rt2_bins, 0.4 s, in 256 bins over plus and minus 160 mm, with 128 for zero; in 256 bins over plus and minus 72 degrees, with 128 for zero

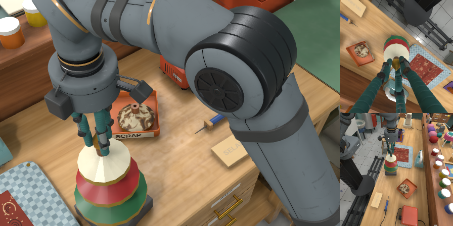R 546 1 288, 0 0 -100, -98 20 0, 26. Camera 142 171 890, 48 -40 -78, -63 -78 1

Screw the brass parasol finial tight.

0 128 128 128 129 128 44 222
